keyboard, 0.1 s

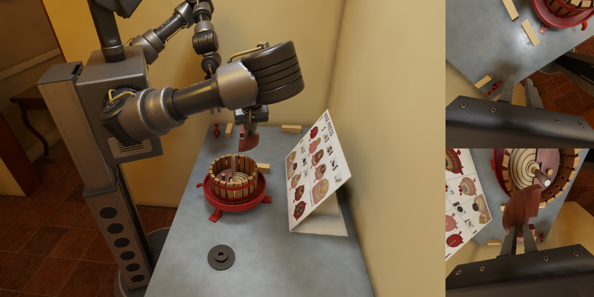R 65 506 834, -2 93 37, -100 1 -8, 15. L -64 524 1053, 0 100 0, -84 0 -53, 23. Base. Camera 783, -4 57 82, 100 7 0

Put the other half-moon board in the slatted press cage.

R> a6 f9 s16 e1 x15
